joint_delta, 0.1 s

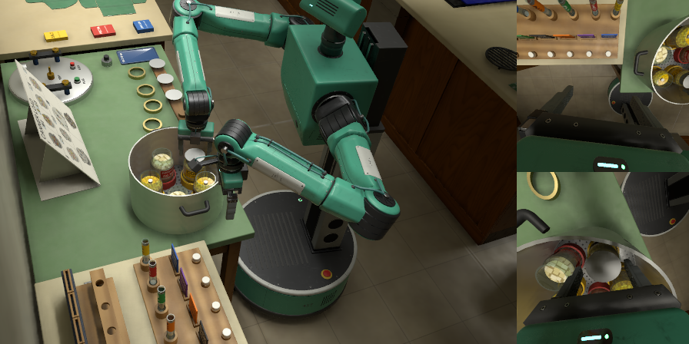R joints 99 9 -104 102 -84 76 13, 477 72 149, 0 0 -100, -98 20 0, 79. L joints 143 76 -123 113 107 -103 35, 455 445 344, 0 0 -100, -1 -100 0, 110. Torso joints 587. Base. Camera 698 1337 1392, -24 -66 -71, -97 22 12

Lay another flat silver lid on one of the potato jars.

R526519525513529524490500 L500500500501500500501500 B500500500
